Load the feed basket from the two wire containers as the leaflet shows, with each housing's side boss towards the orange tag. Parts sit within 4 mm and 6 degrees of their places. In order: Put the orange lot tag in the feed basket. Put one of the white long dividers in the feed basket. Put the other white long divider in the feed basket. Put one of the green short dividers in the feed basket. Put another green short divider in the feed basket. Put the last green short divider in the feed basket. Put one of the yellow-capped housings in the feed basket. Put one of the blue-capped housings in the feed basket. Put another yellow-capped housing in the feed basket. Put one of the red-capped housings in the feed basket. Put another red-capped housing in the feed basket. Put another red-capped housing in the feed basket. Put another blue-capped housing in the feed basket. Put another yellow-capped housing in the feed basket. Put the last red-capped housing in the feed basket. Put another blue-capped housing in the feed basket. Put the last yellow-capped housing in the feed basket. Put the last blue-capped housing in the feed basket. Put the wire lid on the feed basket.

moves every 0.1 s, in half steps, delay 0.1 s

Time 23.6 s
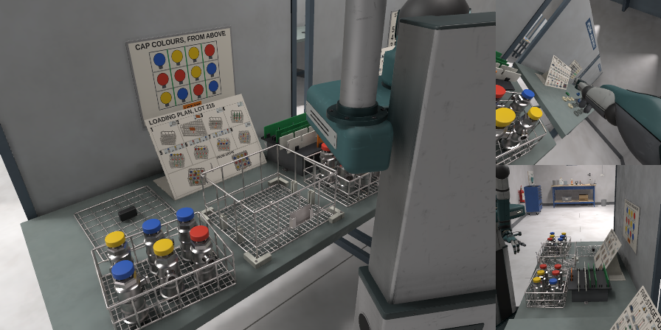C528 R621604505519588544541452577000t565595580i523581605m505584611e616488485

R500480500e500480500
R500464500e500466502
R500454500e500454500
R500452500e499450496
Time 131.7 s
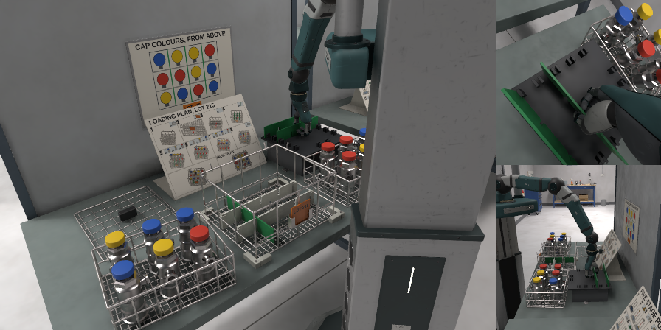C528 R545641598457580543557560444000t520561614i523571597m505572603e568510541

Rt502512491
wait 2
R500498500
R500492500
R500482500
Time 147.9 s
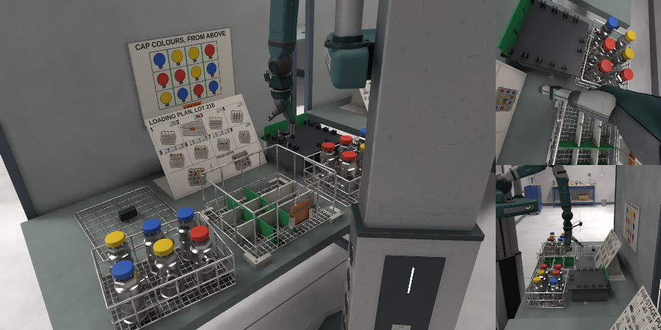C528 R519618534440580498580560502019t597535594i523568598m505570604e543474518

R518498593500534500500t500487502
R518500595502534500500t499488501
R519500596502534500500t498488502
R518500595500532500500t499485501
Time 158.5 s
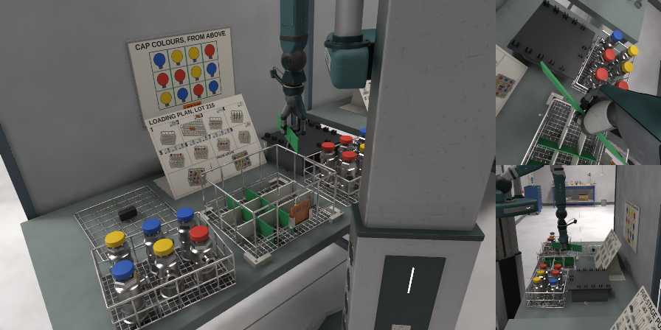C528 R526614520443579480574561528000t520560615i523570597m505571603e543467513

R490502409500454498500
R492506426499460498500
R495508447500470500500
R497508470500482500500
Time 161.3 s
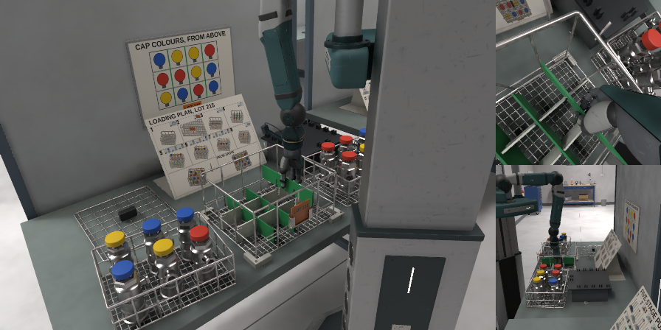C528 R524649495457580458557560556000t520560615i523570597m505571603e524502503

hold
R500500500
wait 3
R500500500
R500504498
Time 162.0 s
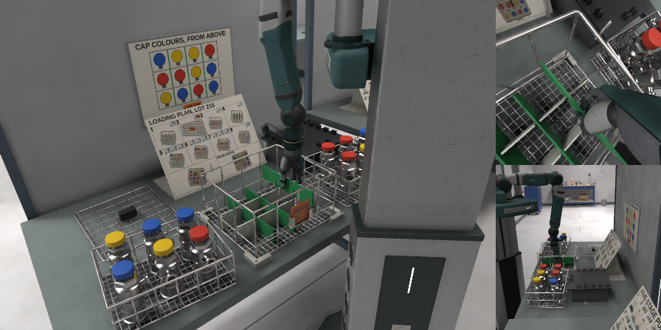C528 R524649495456580458557560556000t520560615i523570597m505571603e524502503

R500508498
R500508500
R500510500
R502510500
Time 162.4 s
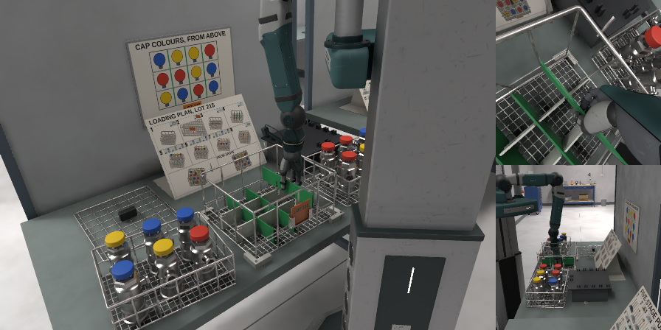C528 R523651495456580458557560556000t520560615i523570597m505571603e524504503

R502510499
R500510500
R500510500
R500510500
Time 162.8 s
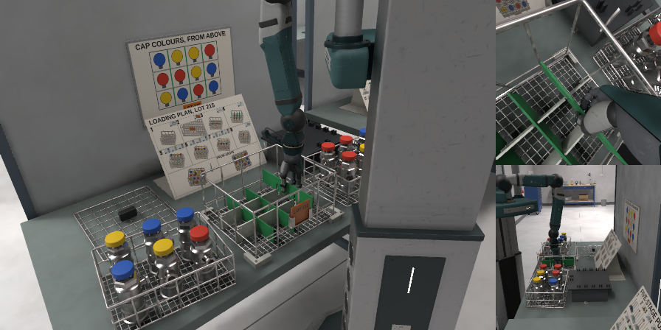C528 R524653495456580458557560556000t520560615i523570597m505571603e524506503

R500510500
R502510500
R502510500
R500510500
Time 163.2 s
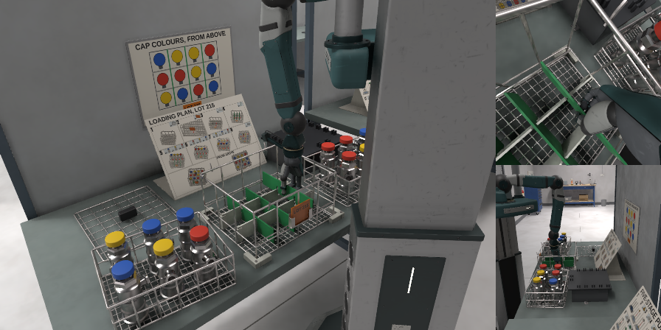C528 R524655495456580458557560556000t520560615i523570597m505571603e524508503

R500512500
R500512500
R500510500
R500510500
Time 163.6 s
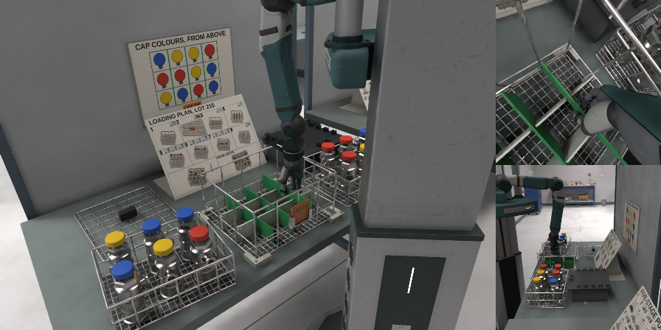C528 R524658495456580458557560556000t520560615i523570597m505571603e524511502

R500510500
R502510500
R502510500
R500510500
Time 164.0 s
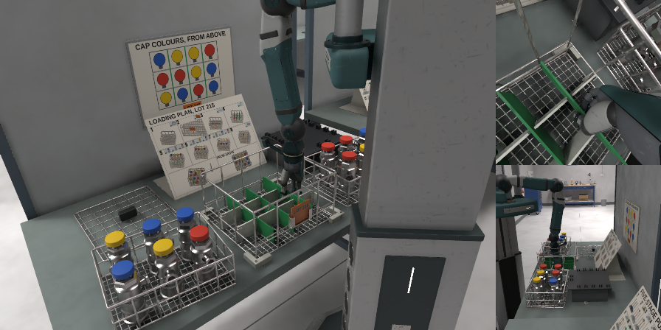C528 R524661495456580458557560556000t520560615i523570597m505571603e524514503

R500510500
R500510500
R500508500
R500506500
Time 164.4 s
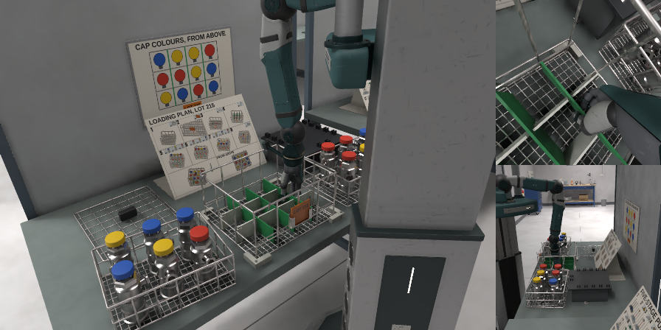C528 R524663495456580458557560556000t520560615i523570597m505571603e525516502

R500504500
hold
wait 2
Rt497486507i500499500m500499500
hold
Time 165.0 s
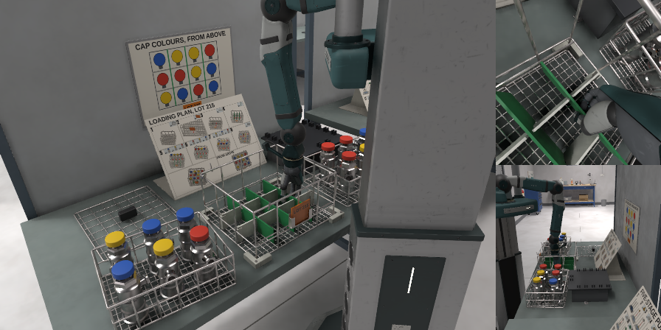C528 R524663495456580458557560556000t520560615i523570597m505571603e525516502

Rt497486507
Rt498492503i500501500m500501500
Rt500499500
Rt500502499
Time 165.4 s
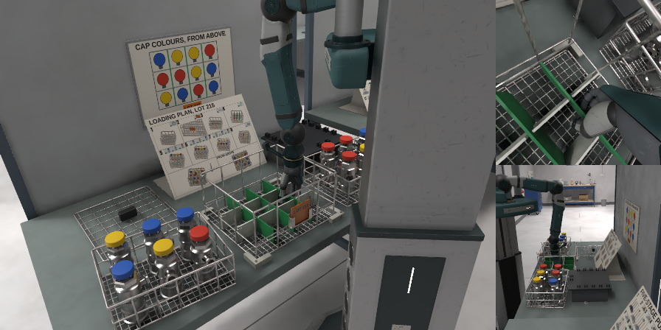C528 R524663495456580458557560556010t516545622i523569597m505571603e525516502

hold
Rt500501500
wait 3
R501498502
R503494503
R503488503500502500500
R503476503
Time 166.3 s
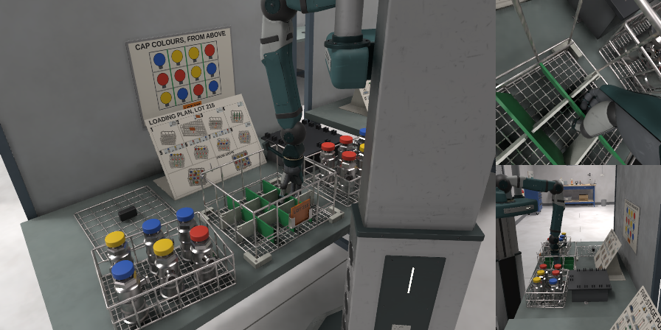C528 R524662495456580458557560556009t517547621i523570597m505571603e525515503

R501464502
R502450500
R502436500
R500420500
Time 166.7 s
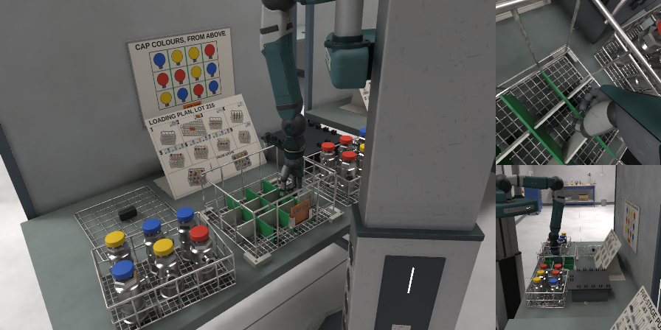C528 R524655496456580459557560555009t517547621i523570597m505571603e525508504

R500408500
R500402500
R502402500
R507406506
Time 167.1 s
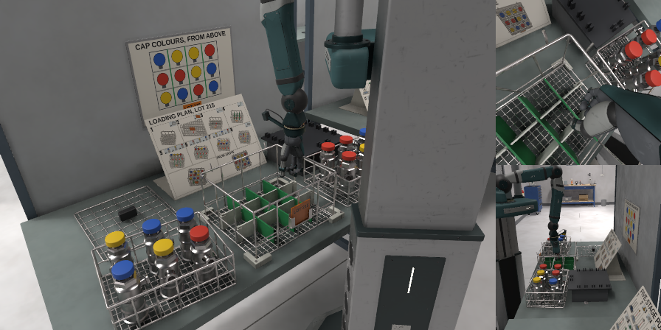C528 R524633496456580459557560555009t517547621i523570597m505571603e528483502

R515414516501498502500
R531428534503496505500
R545440552506496508500
R556450563508496508500
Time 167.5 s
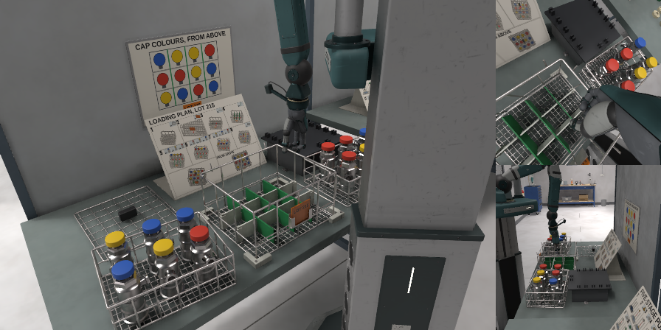C528 R529615501454579460555561558009t517547621i523570597m505571603e539467507

R562456567511496507500
R563456569513494507500
R563456569515494506500
R563456569516494504500
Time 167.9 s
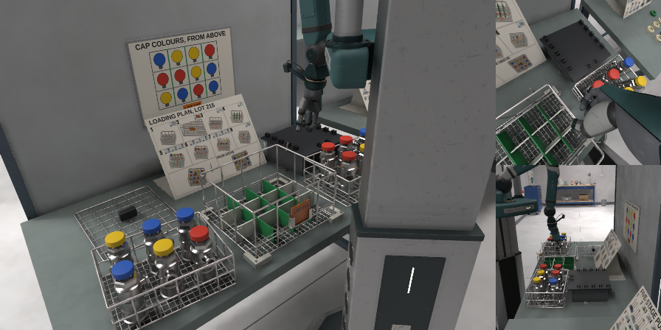C528 R542605516451580465549558565009t517547621i523570597m505571603e556457517

R565456572516494502500
R565456572516492500500
R565456570517490496500
R565456570518488494500
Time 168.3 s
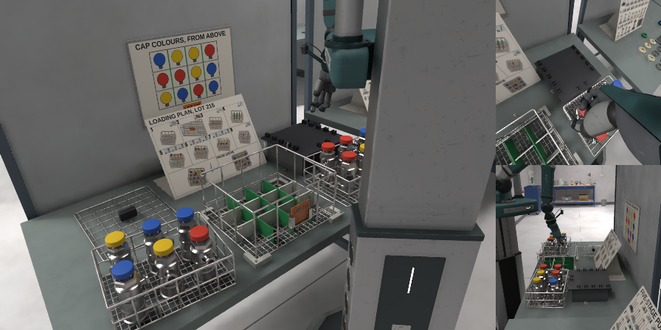C528 R554596530452583472545551573009t517547621i523570597m505571603e570451520

R565456572518488494500
R565454572518488492500
R565454570517486490500
R563456569517484488500
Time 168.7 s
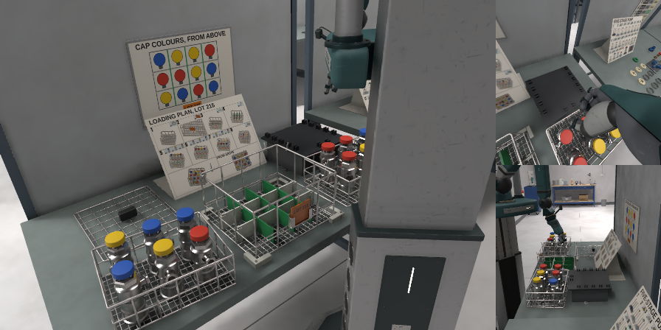C528 R570585547460589480540537584009t517547621i523570597m505571603e588441516

R563456571518482486500
R565454572516480483500
R563456569517480482500
R563456571517480482500
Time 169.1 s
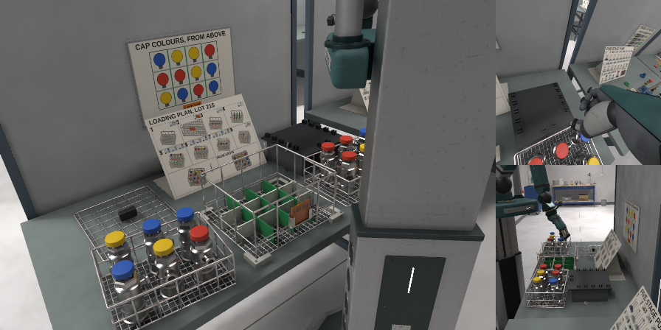C528 R583576563472595487530522593009t517547621i523570597m505571603e596437512

R561456569516480479500
R561456569514478479500
R560456566514478479500
R552464556511482480500
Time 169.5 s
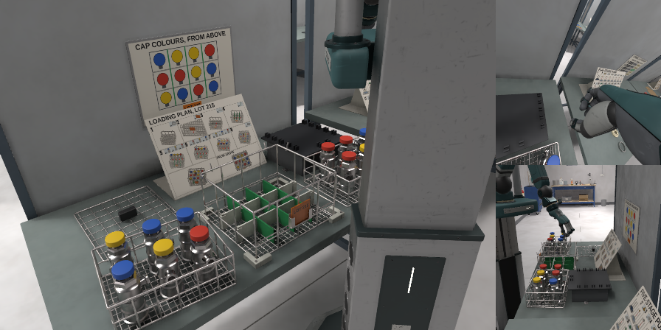C528 R597566579489599494517507598009t517547621i523570597m505571603e601435509

R541472543510486484500
R524482527507490489500
R514492512
hold
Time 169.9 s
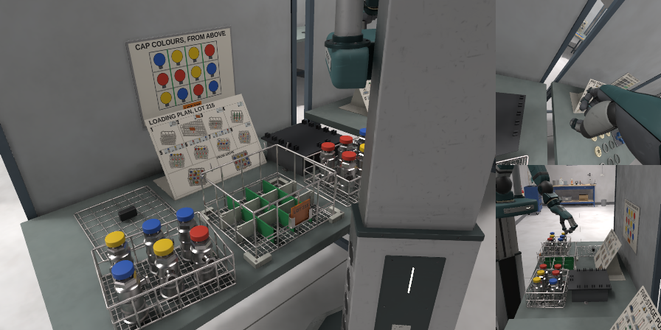C528 R605561587500600500508500600009t517547621i523570597m505571603e603435509

R502500500
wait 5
Rt500498501i500500503
Rt499486504i500506515m500503505
Rt498466506i500520526m500513515
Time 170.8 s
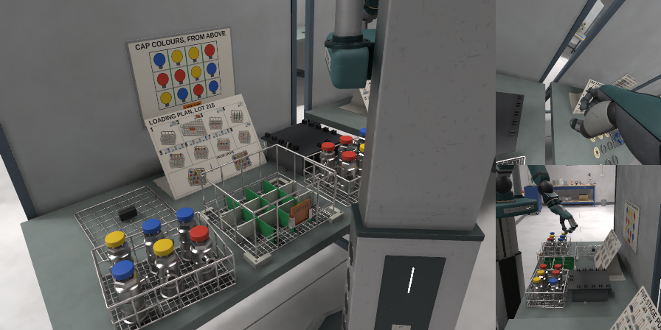C528 R605561587500600500508500600010t517546622i523570599m505571603e603435509

Rt499453503i501532522m501526520
Rt500455498i501528511m502527515
Rt500470495
Rm501511501
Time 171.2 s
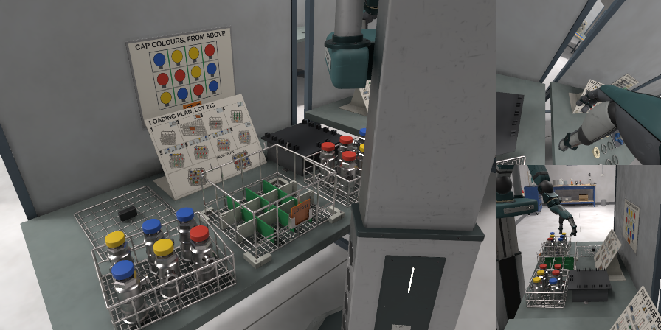C528 R605561587500600500508500600088t515498626i524604625m506598624e603435509

Rt500494498
Rm500504500
B499500500
B492500501
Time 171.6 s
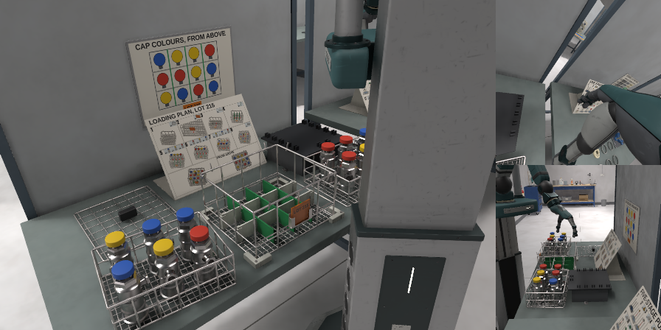C528 R605561587500600500508500600096t515488623i524606624m507606625e603435509

B481500503
B468499511
B457499519
B448498519
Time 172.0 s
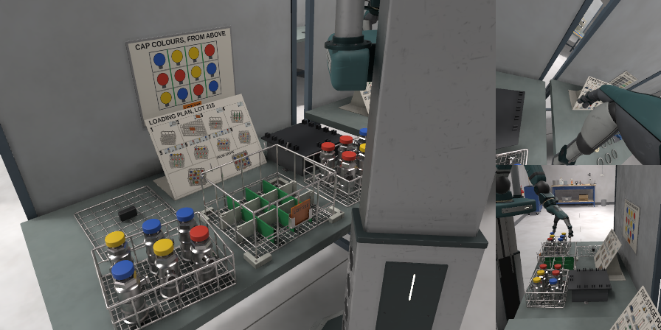C528 R605561578500600499509501600096t515488623i524606624m507606625e602435496

B441497520
B437497519
B437497515
B439497513
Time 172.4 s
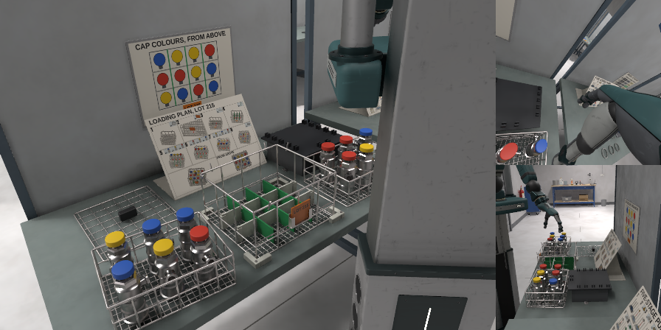C528 R597561551500600500505500600096t515488623i524606624m507606625e596435470

B444497511
B451497508
B461497505
B473497502
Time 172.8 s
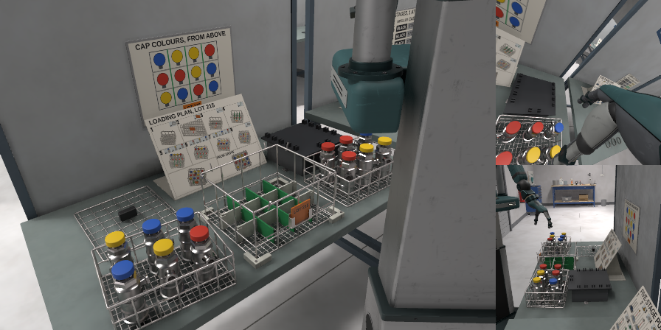C528 R590561528500600500502500600096t515488623i524606624m507606625e592435449

B485498498
hold
hold
hold
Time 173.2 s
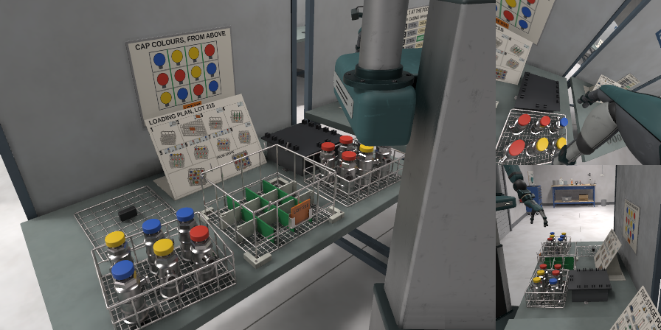C528 R589561523500600500502500600096t515488623i524606624m507606625e592435445

hold
hold
B500500500
hold
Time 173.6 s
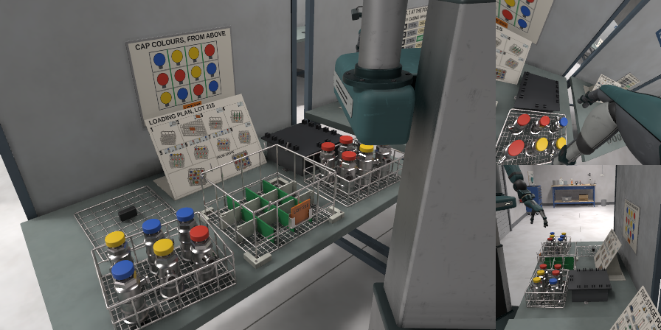C528 R589561523500600500502500600096t515488623i524606624m507606625e592435445

hold
hold
hold
R500508500e500508500
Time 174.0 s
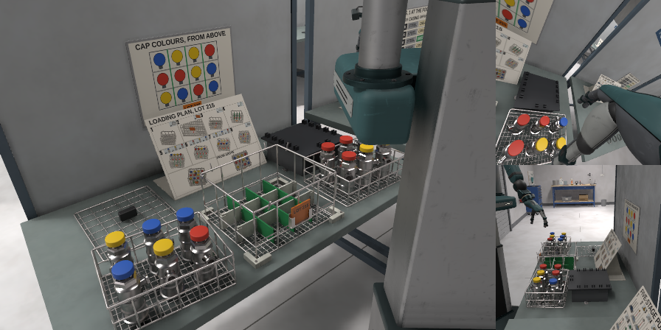C528 R589561523500600500502500600096t515488623i524606624m507606625e592435445

R500520500e500520500
R500532500e500532500
R500540500e500540502
R500550500e500546506
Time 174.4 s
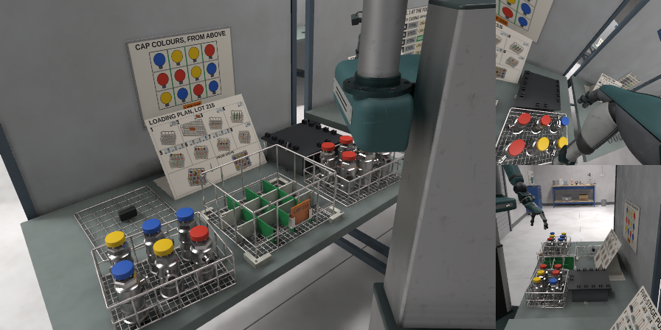C528 R589566523500600500502500600096t515488623i524606624m507606625e592442445

R500548500e500546506
R502542500e500542502
R502538500e500540500
R500540500e500540500
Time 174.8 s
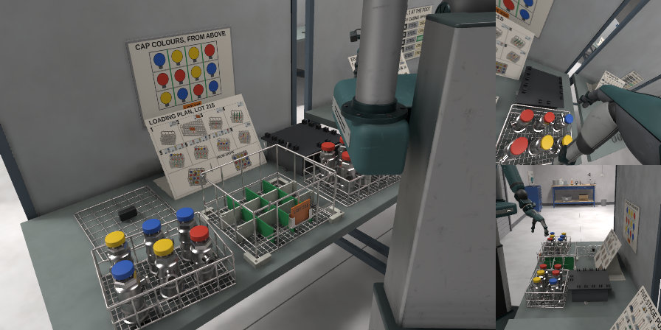C528 R589576523500600500502500600096t515488623i524606624m507606625e592451446

R500542500e500542500
R500542500e500542500
R500542500e500542500
R500540498e500540500
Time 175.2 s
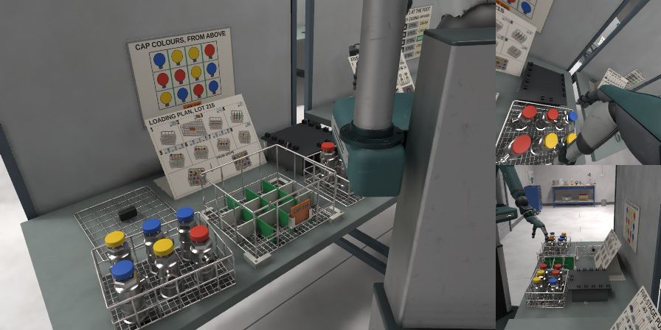C528 R589586523500600500502500600096t515488623i524606624m507606625e592460446

R500540500e500540500
R500538500e500538498
R500538500e500540498
R500538500e500540498
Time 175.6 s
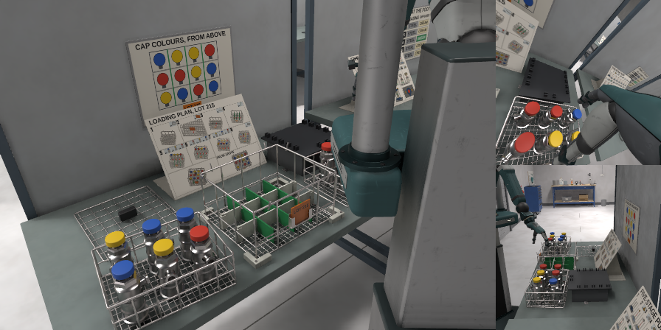C528 R589595523500600500502500600096t515488623i524606624m507606625e592469446

R500542500e500542500
R500538500e500540498
R500528500e500534492
R500516500e500522492
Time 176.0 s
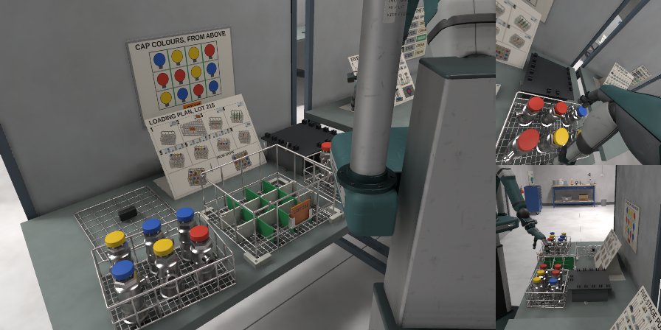C528 R589602523500600500502500600096t515488623i524606624m507606625e592476446

hold
hold
R502502500
hold
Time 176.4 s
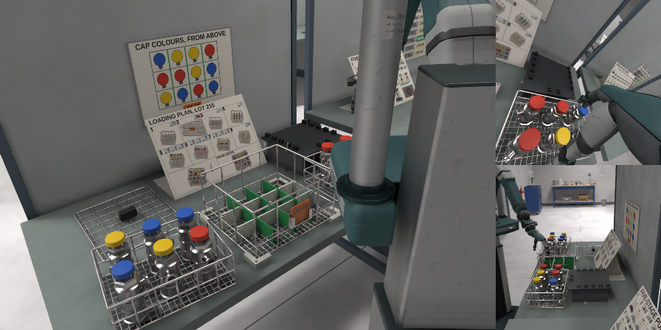C528 R589604523500600500502500600096t515488623i524606624m507606625e592478445

hold
hold
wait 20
R507502504500498498500t500515501i500487501m500489500
R516506510501496494500t500518501i500484501m500487500
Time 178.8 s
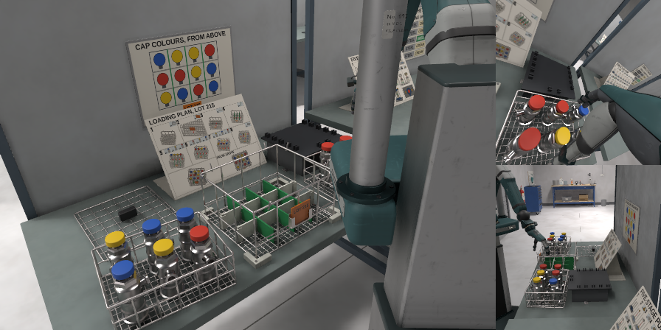C528 R590605523501600500501500600096t515491623i524603625m506604625e592479445

R532514520503492488500t500516501i500486500m500487500
R548522531502486482500t500507500i500489500m500487500
R560526540503482478500t500506500i500494500m500489500
R567530544504482474500i500495500m500495500
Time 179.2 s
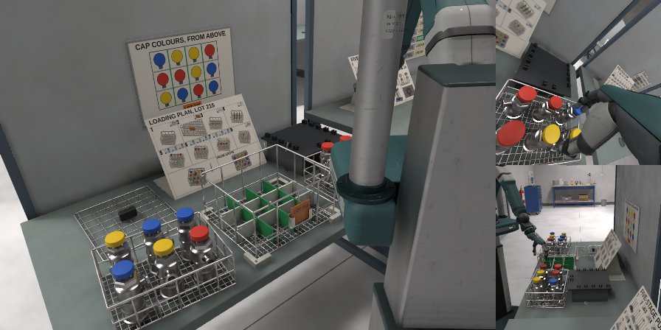C528 R598608528510599502493499600066t515506624i524586625m506589625e594481449

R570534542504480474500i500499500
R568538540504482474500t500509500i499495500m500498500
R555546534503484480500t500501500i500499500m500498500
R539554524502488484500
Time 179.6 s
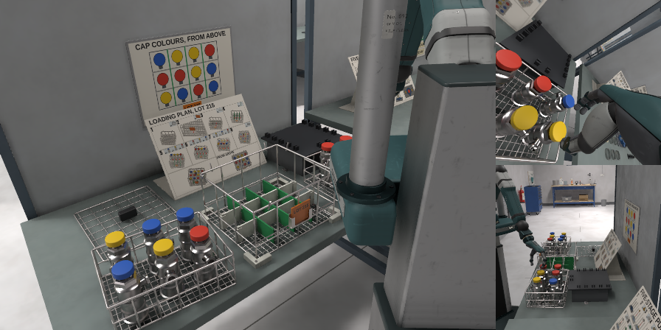C528 R614617538529595507478500598054t515514624i524581625m506584625e601492460

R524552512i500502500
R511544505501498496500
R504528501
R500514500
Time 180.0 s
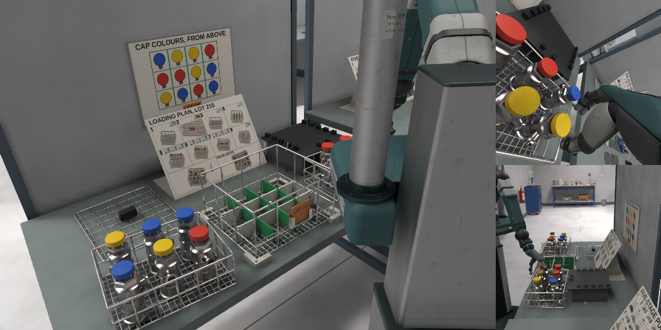C528 R617626540533594508475500597058t515511624i524583625m506584625e603498465

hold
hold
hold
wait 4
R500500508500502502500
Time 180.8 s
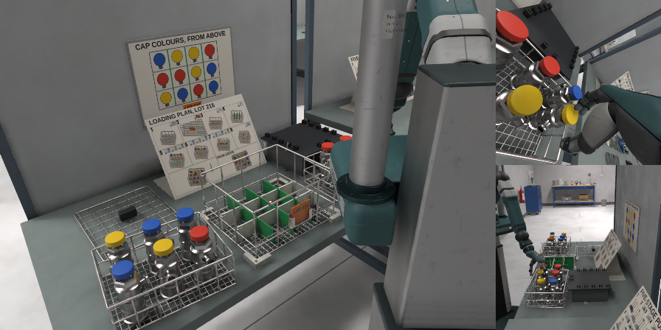C528 R617627540533594509475500597058t515511624i524583625m506584625e603500466

R500500518499504504500
R497500528498506508500
R498498534498508508500
R498498526499506506500
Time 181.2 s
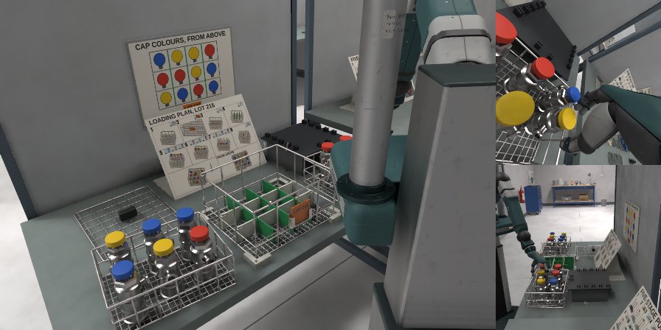C528 R617627545530595506479500598058t515511624i524583625m506584625e603501467

R499498514499504504500
hold
hold
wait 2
R500500500
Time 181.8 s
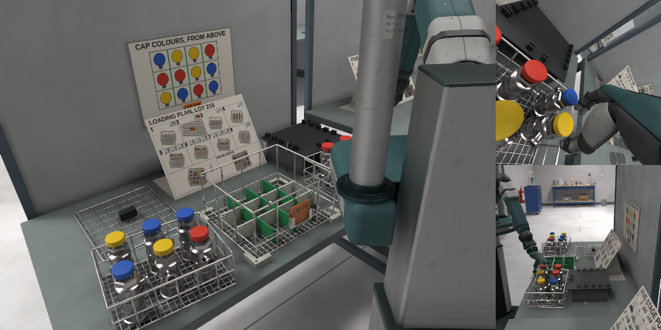C528 R617627548528596505481500598058t515511624i524583625m506584625e603503468

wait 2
R500504500t500506500i500495500m500495500
R500510500
R500518500500502502500i500495500m500495500
R500524500501504502500t500504500i500495500m500495500
R502526500501504502500t500504500i500495500m500495500
